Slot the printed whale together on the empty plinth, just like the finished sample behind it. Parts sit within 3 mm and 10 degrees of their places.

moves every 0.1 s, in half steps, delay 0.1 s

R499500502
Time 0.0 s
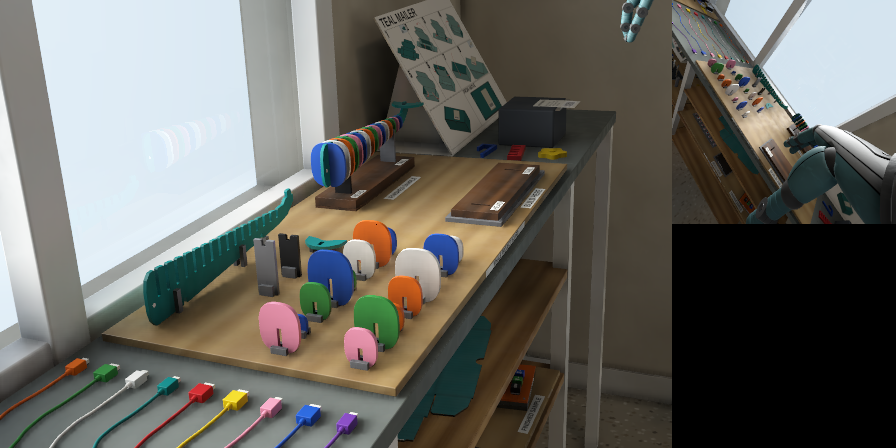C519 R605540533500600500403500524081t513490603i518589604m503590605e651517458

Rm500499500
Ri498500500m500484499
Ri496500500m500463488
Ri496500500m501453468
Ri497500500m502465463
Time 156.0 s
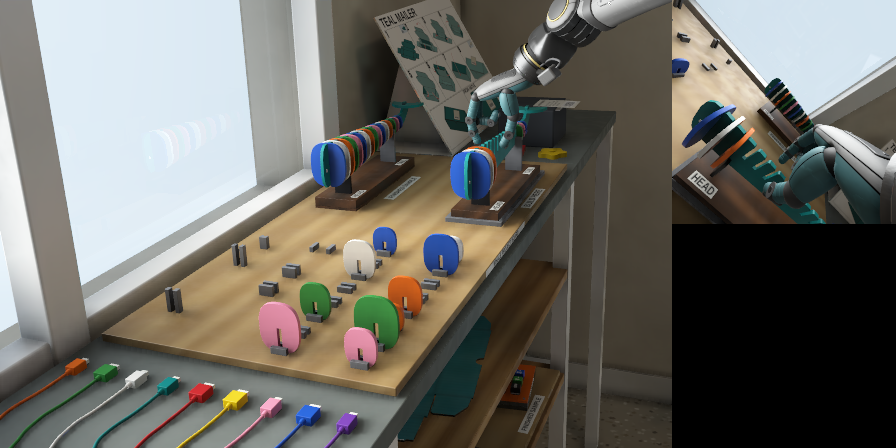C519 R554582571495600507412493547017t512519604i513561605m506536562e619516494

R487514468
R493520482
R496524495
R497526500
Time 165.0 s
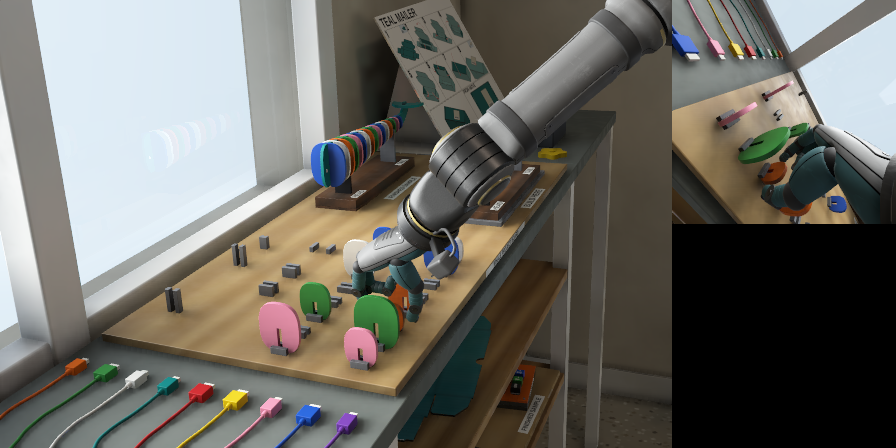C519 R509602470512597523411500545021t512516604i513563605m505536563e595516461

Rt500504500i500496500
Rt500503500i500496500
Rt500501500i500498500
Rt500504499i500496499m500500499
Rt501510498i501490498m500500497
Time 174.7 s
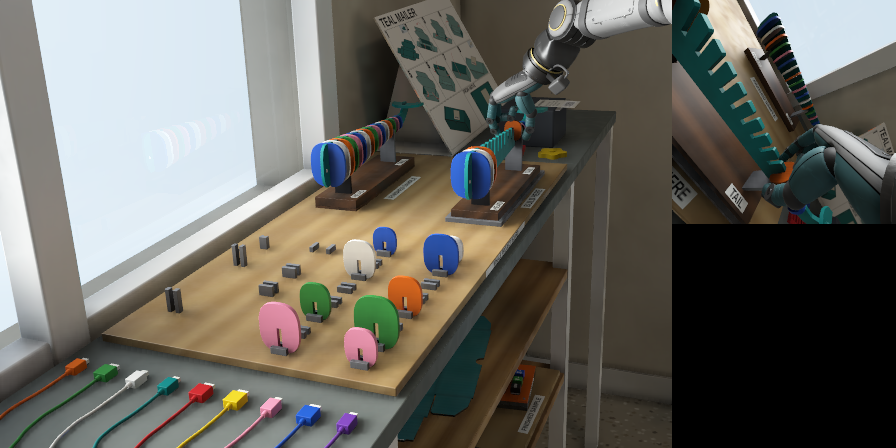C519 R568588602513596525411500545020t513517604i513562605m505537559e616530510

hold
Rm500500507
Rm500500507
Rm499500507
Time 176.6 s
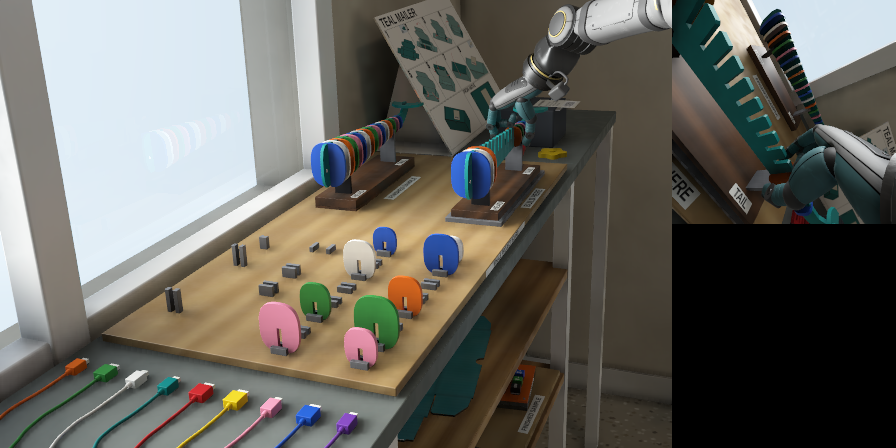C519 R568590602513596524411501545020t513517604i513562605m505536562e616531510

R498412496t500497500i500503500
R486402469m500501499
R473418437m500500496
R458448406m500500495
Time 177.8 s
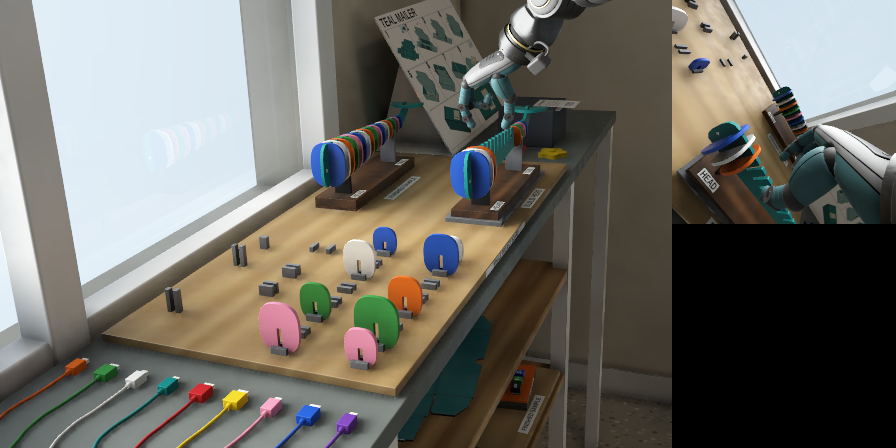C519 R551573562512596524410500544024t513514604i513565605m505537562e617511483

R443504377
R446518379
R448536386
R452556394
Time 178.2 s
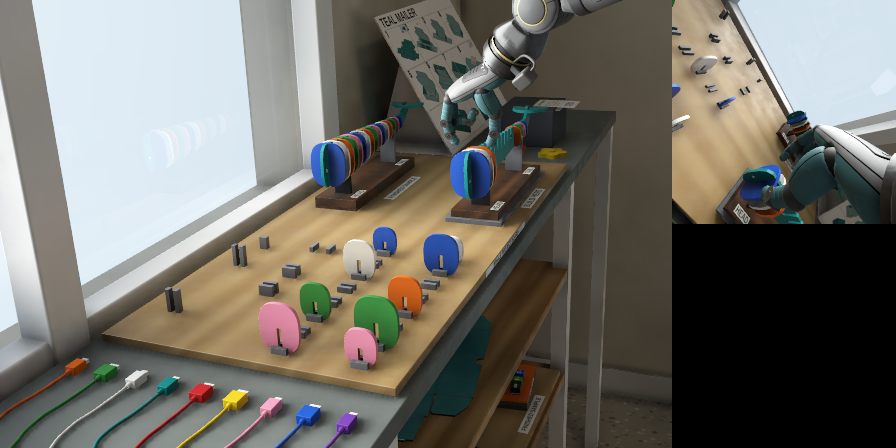C519 R542574542512596524410500544024t513514604i513565605m505537562e618508473

R453570399
R457578405499500502500
R461578413
R471570435
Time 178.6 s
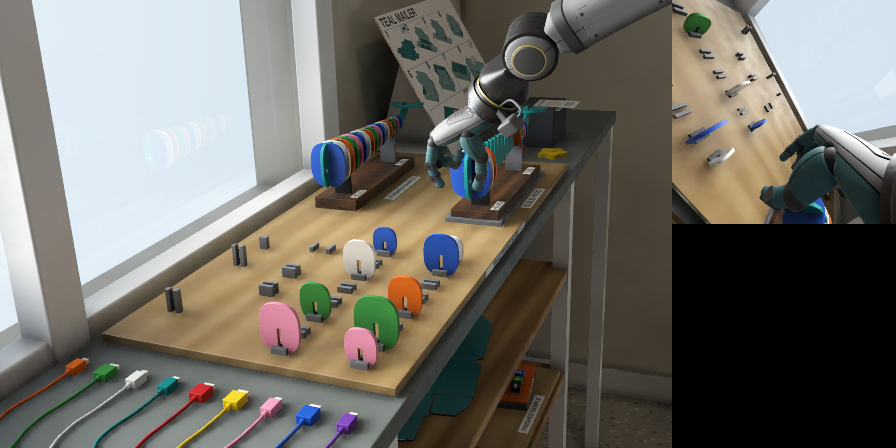C519 R535585525512596524410500544024t513514604i513565605m505537562e617507470

R481558458
R490538480
hold
hold
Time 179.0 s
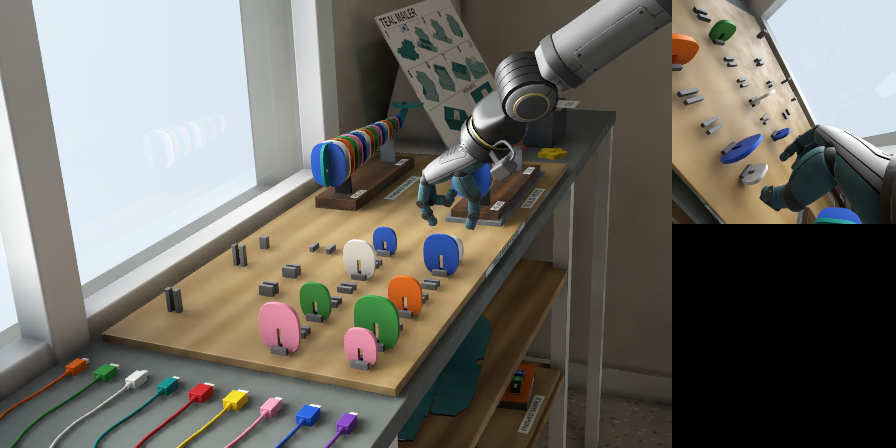C519 R532594518512596524410500544024t513514604i513565605m505537562e613508469

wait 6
R500500503
hold
hold
R500516500
R500530500
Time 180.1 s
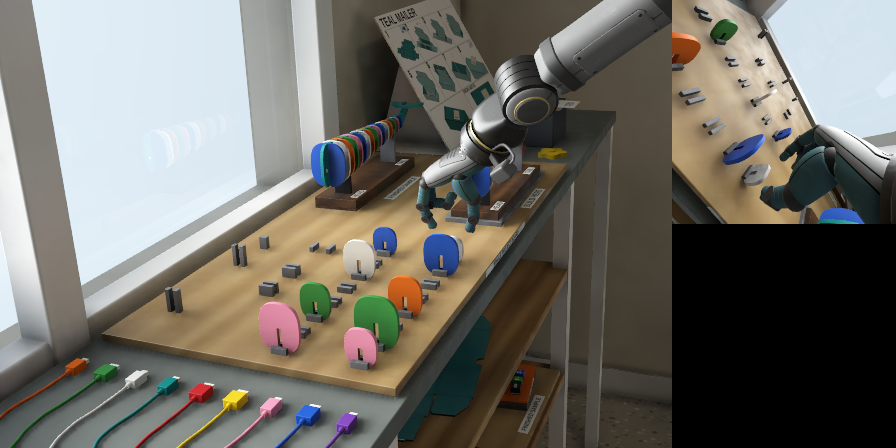C519 R532595518512597524410500544024t513514604i513565605m505537562e612509470

R501540498
R498540499
R500528500
hold
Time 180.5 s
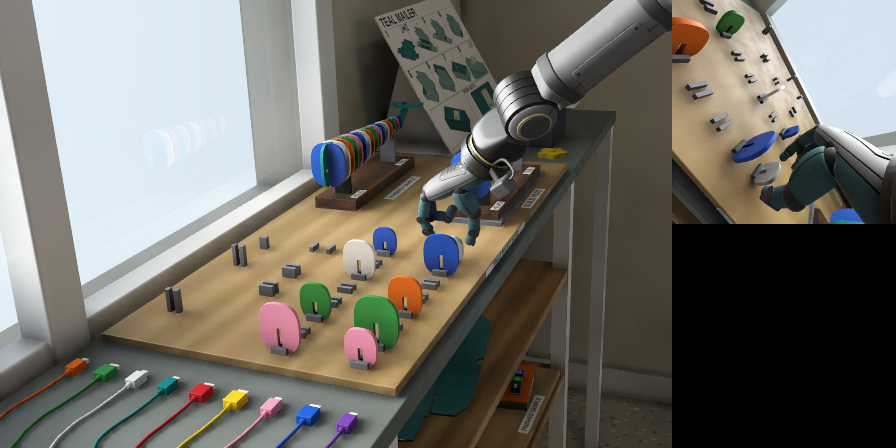C519 R532600518512596524410500544024t513514604i513565605m505537562e609510470

hold
Rt500502500i500498500
Rt500505500i500495500
hold
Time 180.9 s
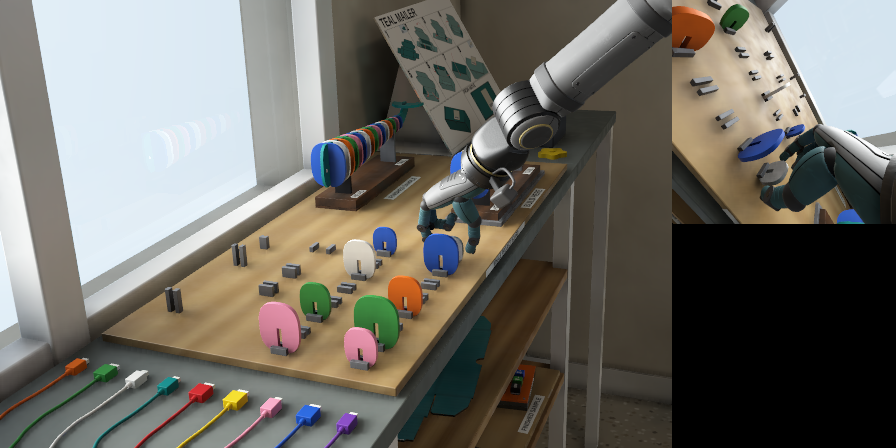C519 R532602518512596524410500544024t513514604i513565605m505537562e608510470

Rt500504500i500496500
Rt500503500i500496500
Rt500498500i500498500
Rt500504499i500495499
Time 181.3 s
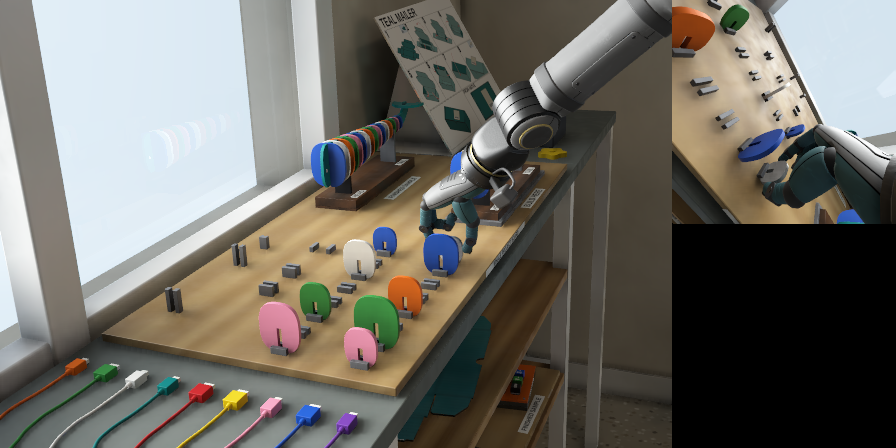C519 R532602518512597524410500544017t513518604i513560605m505537562e608510470

Rt501511498i501490498m500500497
Rt501516496i501486496
Ri502486496
Rt501516497i502485496m500500497
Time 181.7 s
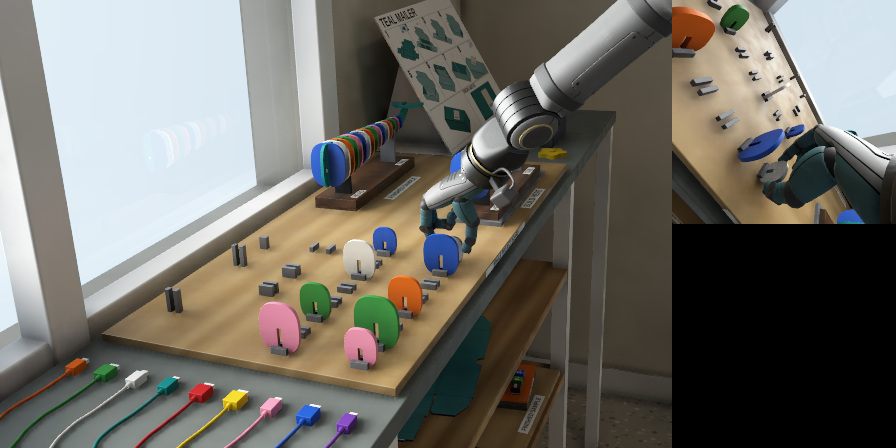C519 R532602518512597524410500544015t513520604i513558605m505537560e608510470

hold
Rm500500497
Rt501515496m500500497
hold
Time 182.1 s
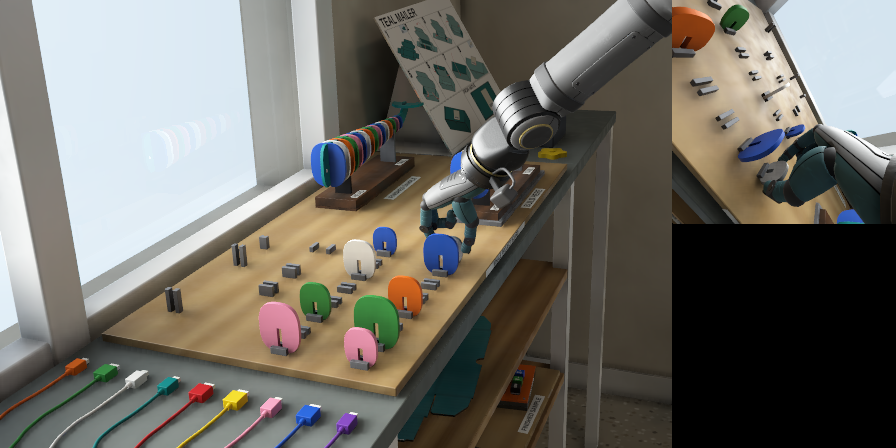C519 R532602518512597524410500544015t513520605i513558605m505537557e608510470

R500490500
R502470501m500500498
R505446514
R516424535
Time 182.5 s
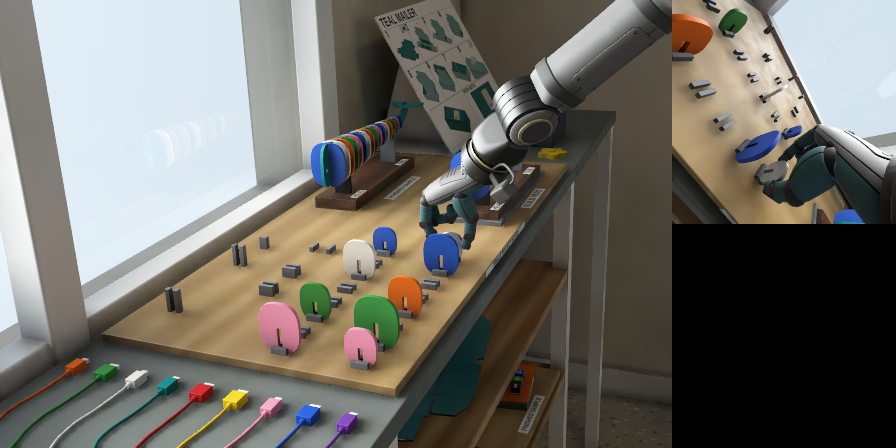C519 R532599518511596524410500544015t513520604i513558605m505537554e609510470

R525412557
R533406575
R538404586
R540404590
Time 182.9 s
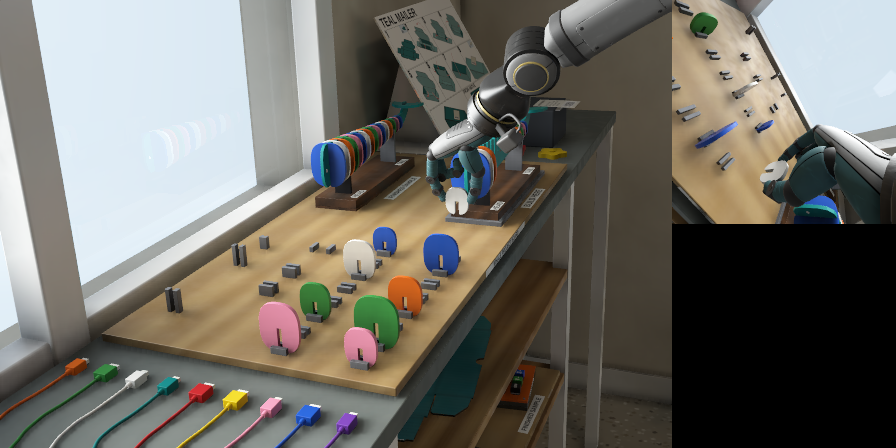C519 R536586527512597523410500544015t513520604i513558605m505537553e616508470

R542414597
R544430604
R550452613
R552474620
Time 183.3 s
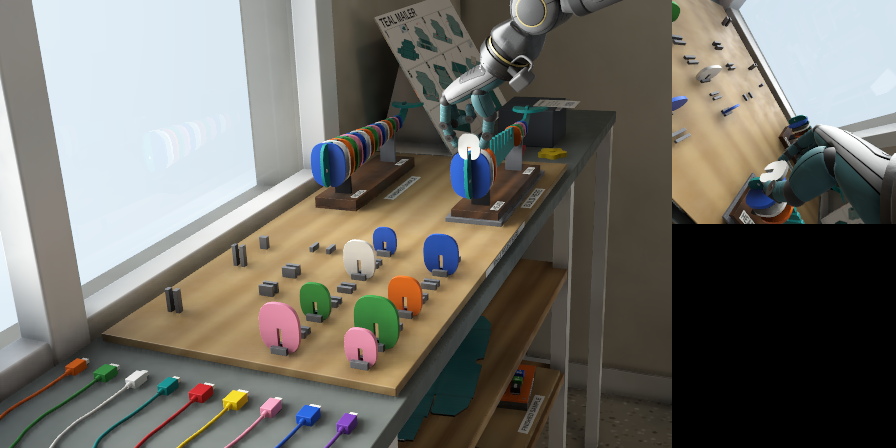C519 R542572542511597523410500544015t513520604i513558605m505537553e619507472

R556490625
R556498625502500501500
R557500626
R557500626
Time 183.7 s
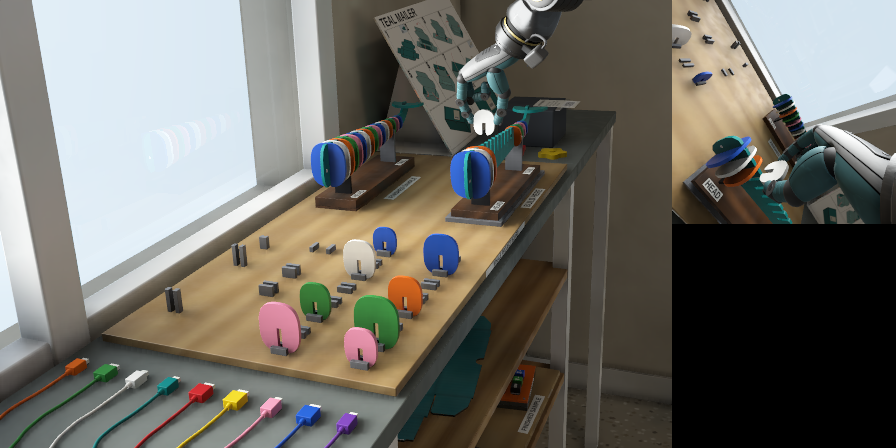C519 R551570562511597523410500544015t513520604i513558605m505537553e617510480

R556500628
R556500628503500500500
R554504624
R552512617
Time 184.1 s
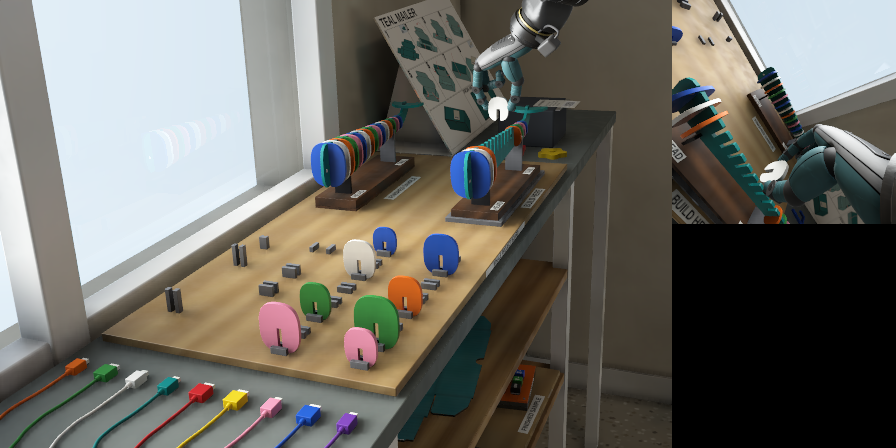C519 R560570583511597524410500544015t513520604i513558605m505537553e616516492

R543522595
R529534562
R516534532
R506524512
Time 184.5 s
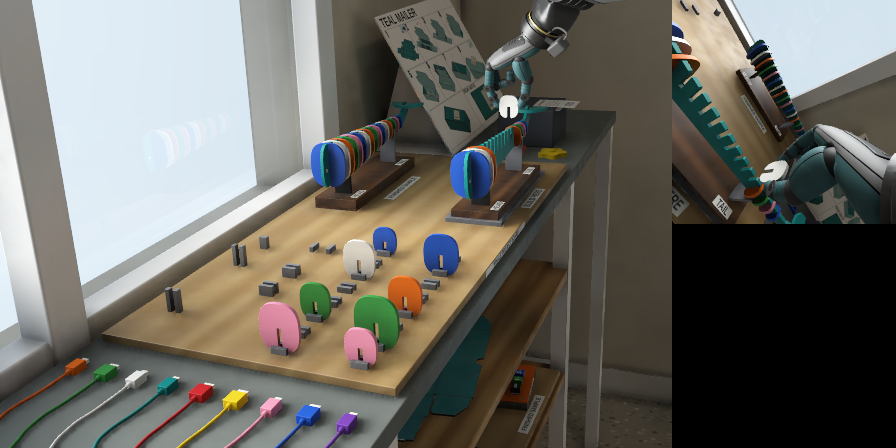C519 R566574598511596524410500544015t513520604i513558605m505537553e616525505

hold
R499504502
hold
hold
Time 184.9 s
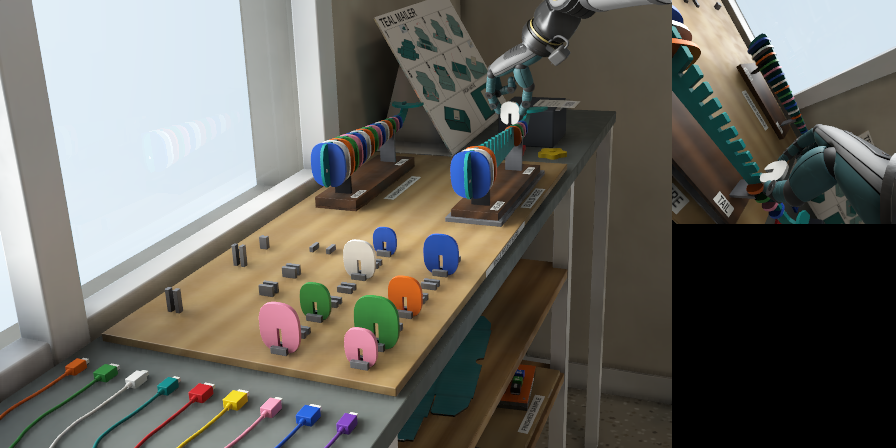C519 R567576599511596524410499544015t513520604i513558605m505537553e616526506

hold
hold
hold
hold
R500500497
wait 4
R497502500498500499500
R496506502495500496500
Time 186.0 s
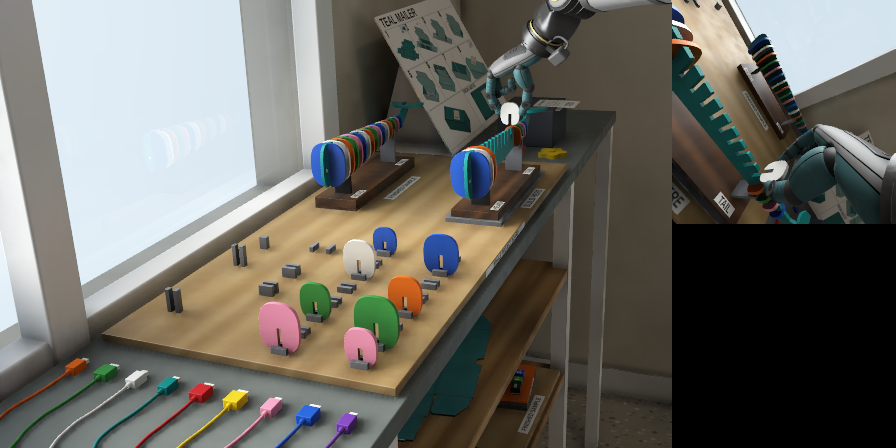C519 R567576598511596524410499544015t513520604i513558605m505537553e616526506

R496510502
R496514502495500496500
R499516502
R500518500
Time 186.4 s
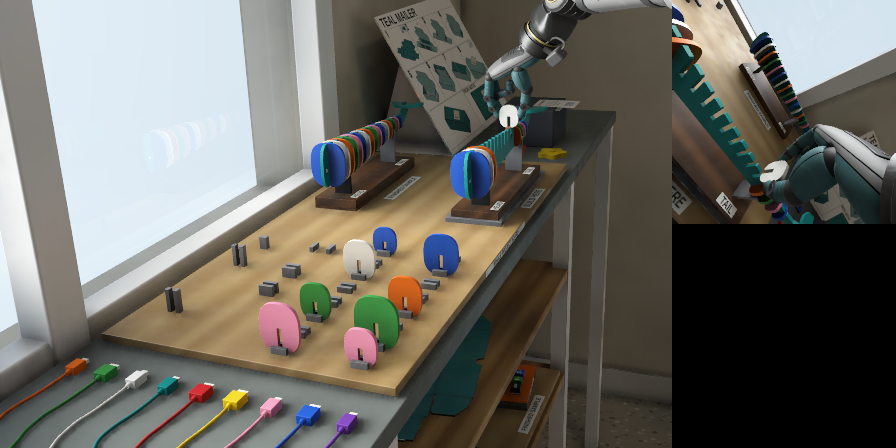C519 R566578598513597522410502544015t513520604i513558605m505537553e615528507

R500514500
R500510500
hold
hold
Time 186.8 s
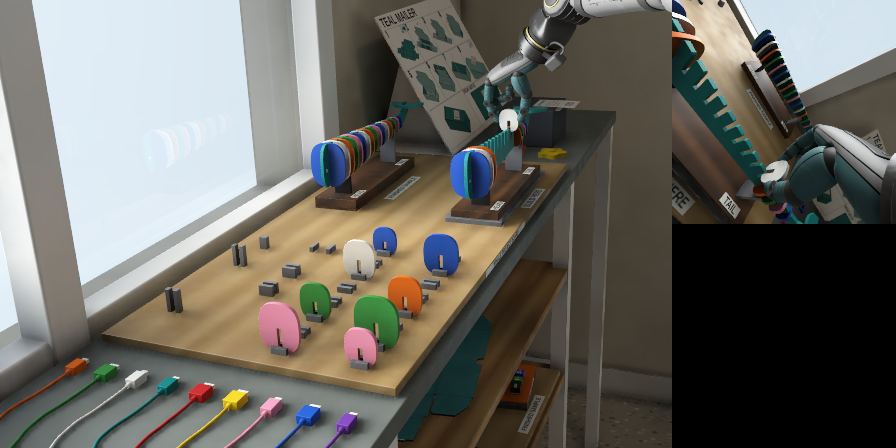C519 R566579598513597522410502544015t512520604i513558605m505537553e615528507

hold
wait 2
R500502500
R500500500t501511497i501489497m500501499
R500498500t500504499i500496499m500500499
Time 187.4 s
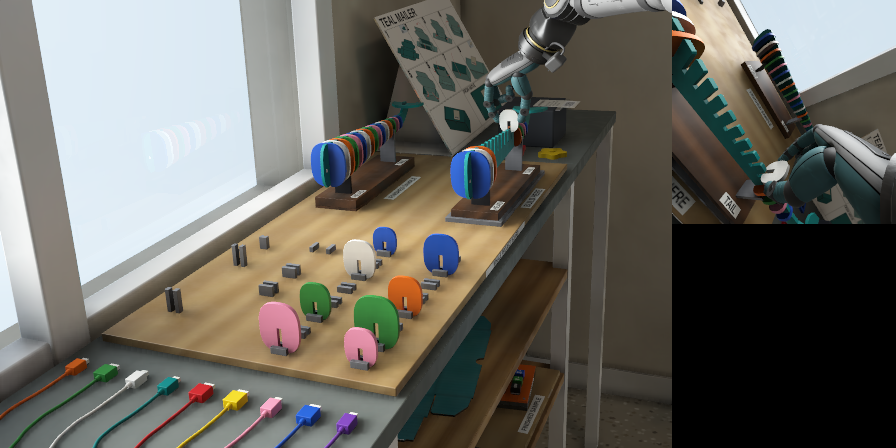C519 R566580598513597522410502544015t512520604i513558605m505537553e615528507

Rt500499500i500501500m500499500
Rt500499500m500499501
Rt500498500i500502500
Rt500498500i500502500
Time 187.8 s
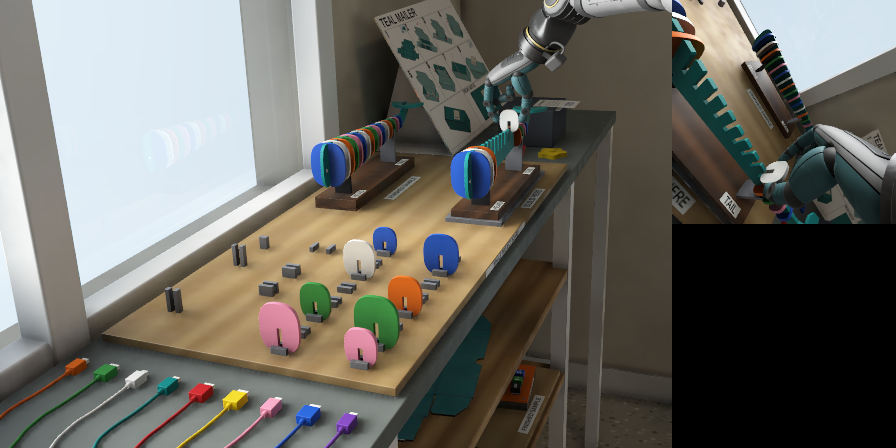C519 R566579598513597522410503544018t512518604i513560605m505537553e615528507

Rt500497500i500503500
Rm500500501
R497500500t501498500m500500505
R498506499
R498512499m500500505
Rm500500504
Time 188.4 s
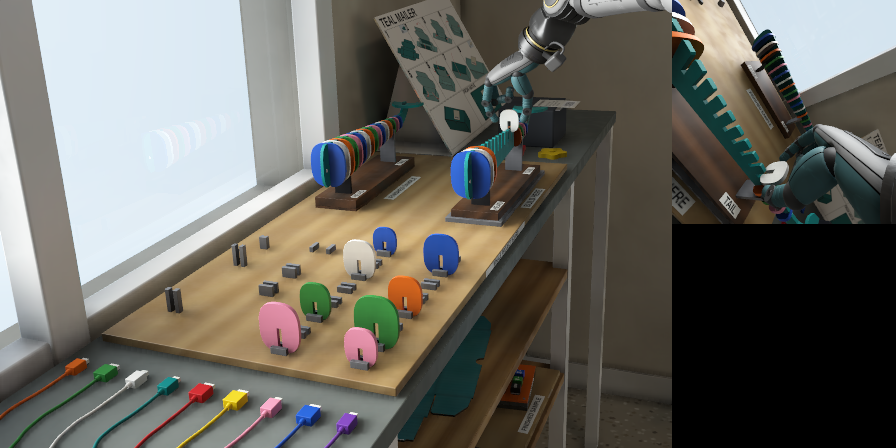C519 R566580599513597522410502544022t512515604i512563605m505536557e615528507

R498506499m500500504
R498506499
R500512500
R500518500
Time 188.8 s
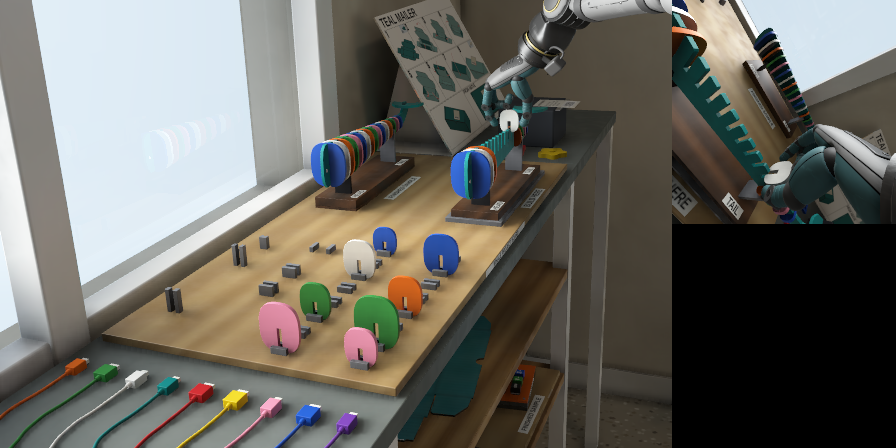C519 R566581598513597522410502544022t513515604i512563605m505536562e615528507

R503526500
R503530500
R502530501
R502534501
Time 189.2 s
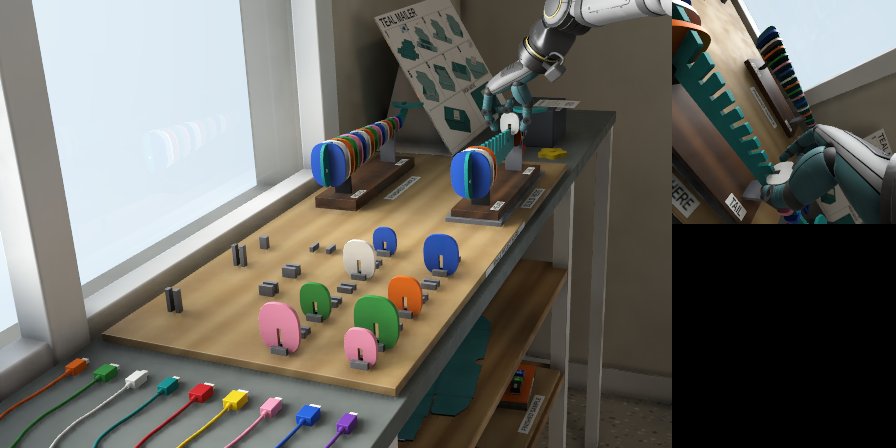C519 R566583598513597522410502544022t513515604i512563605m506536560e615528507

R502538501500500500500m499501503
R502534501m499501504
hold
hold
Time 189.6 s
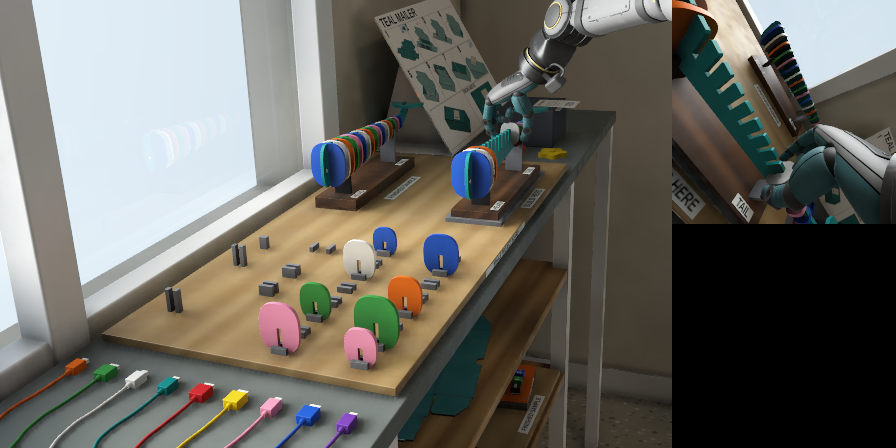C519 R566588598513597522410502544022t513515604i513563605m505537560e615529508

Rm500500504
hold
Rm500500504
R500512500
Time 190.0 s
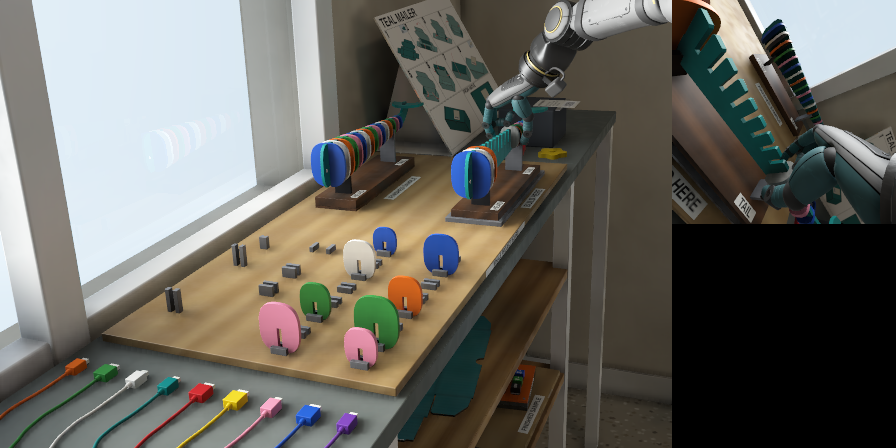C519 R566588598513597523410502544022t513515604i513564605m505536562e615529508

R501518498m501501504
R501524498499500502500
R501526498500498503500
R500526497
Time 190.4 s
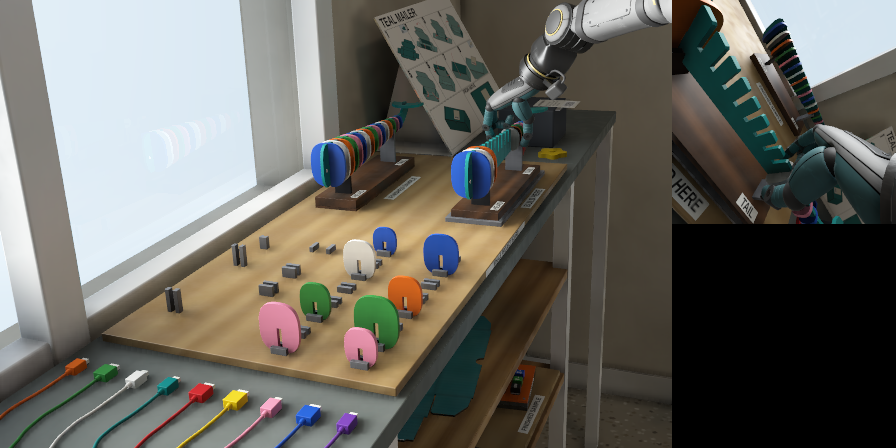C519 R566589598512597523410501544022t513515604i513564605m506536562e615529508

hold
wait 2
R502524501
Rm499500506
hold
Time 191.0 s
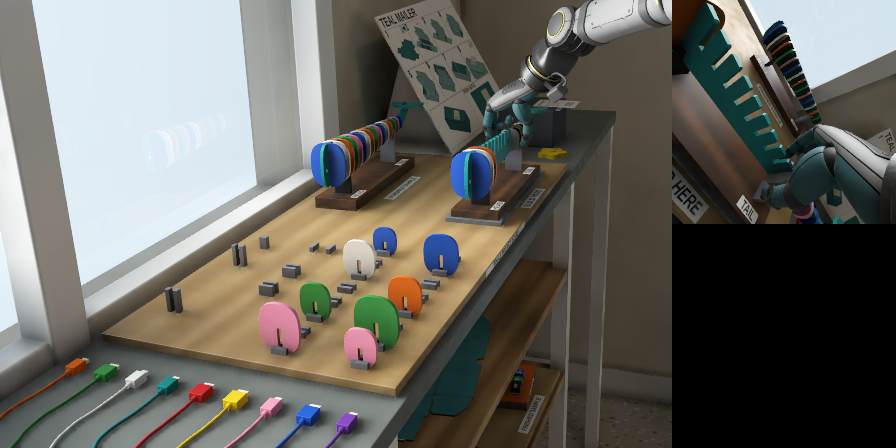C519 R566590598511596524410499543023t513515604i513564605m506537560e616528508

hold
R503502500m499500507
R501476498
R500436497m500500507
R493404492t500498500i500502500
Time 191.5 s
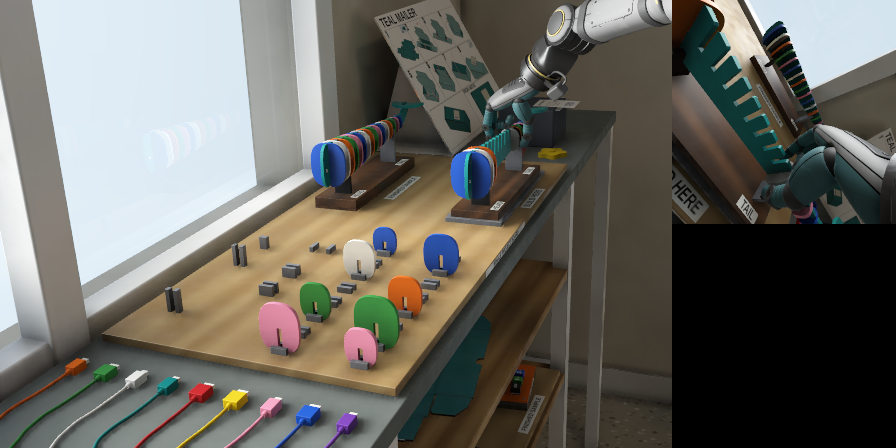C519 R566589598511597523410500543022t513515604i513564605m505536563e616528508

R471402465m500499500
R447428435m500499498
R426460409
R414480395m500500498
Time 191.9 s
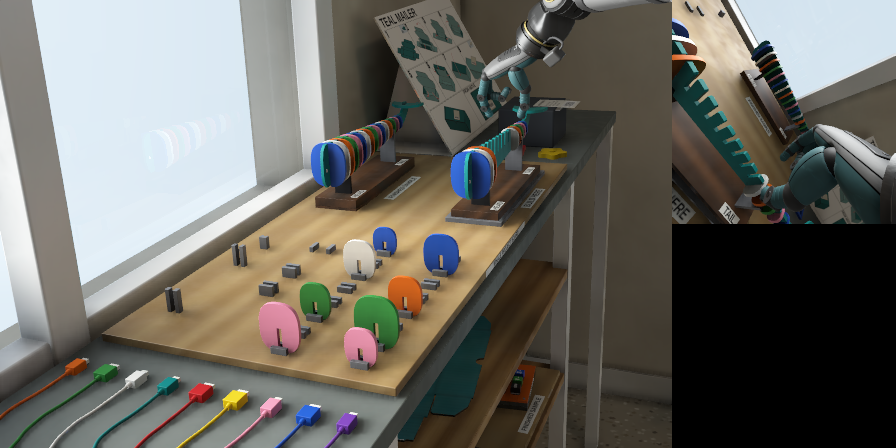C519 R563575594511597523410500543024t512513604i513565605m505536566e615524503

R410494390m500501497
R409498388
R409500388
R407500387
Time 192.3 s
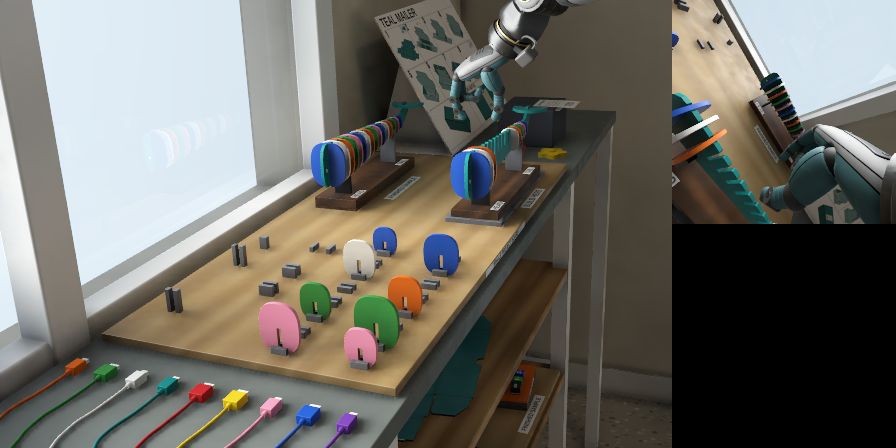C519 R549573576512597523410500544025t512513604i513566605m505536563e612517492

R409500388
R409502388
R411518392
R414538398
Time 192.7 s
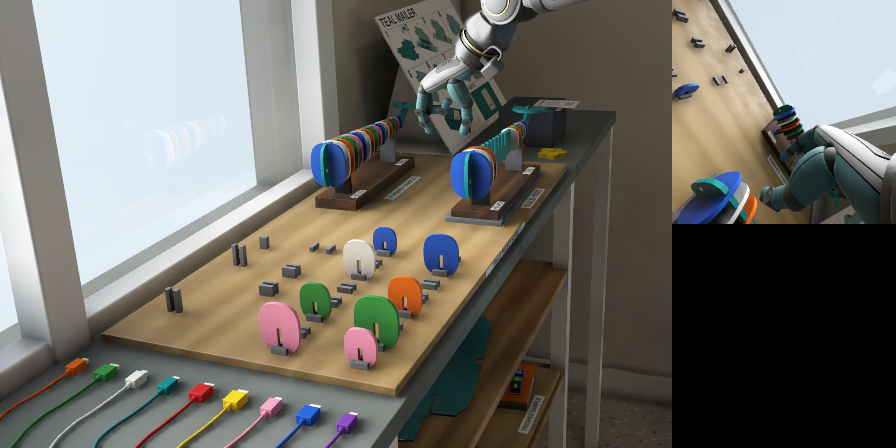C519 R534573558512597523410500544025t512513604i513566605m505537562e608514484

R419556401
R421568405500500500500
R424572408
R430572414
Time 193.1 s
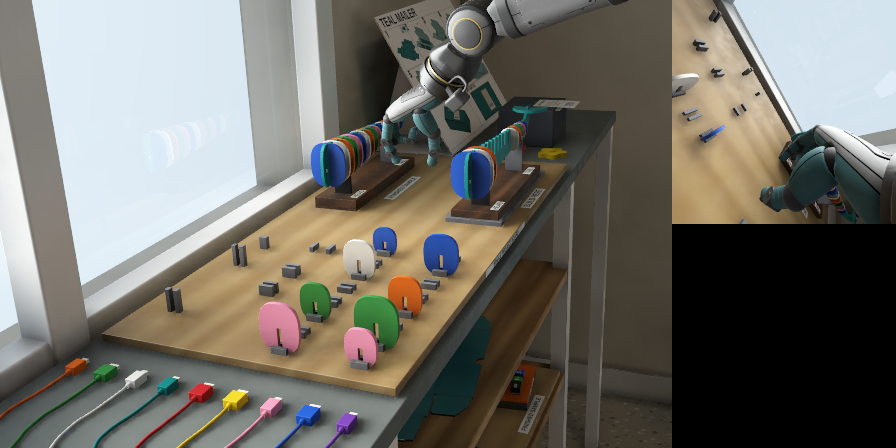C519 R521581541512597523410501544025t512513604i513566605m505537562e602515478

R447566435
R465556456
R483536480
R494520491
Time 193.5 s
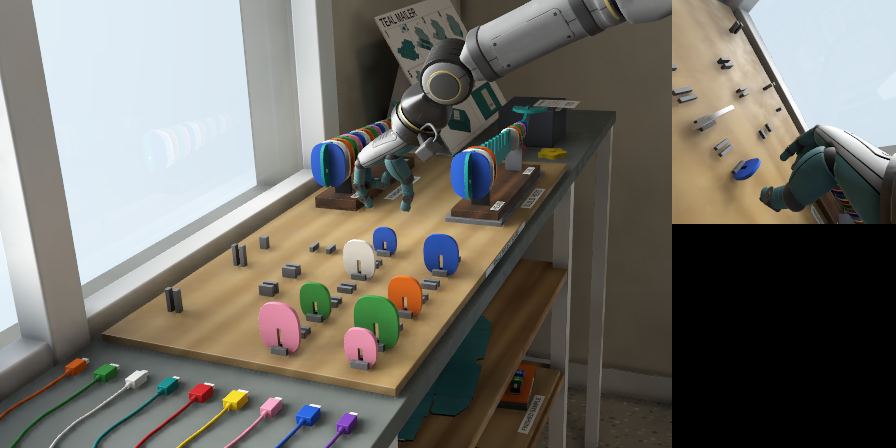C519 R511591530512597523410500544025t512513604i513566605m505537562e595518475

hold
R500502500
hold
hold
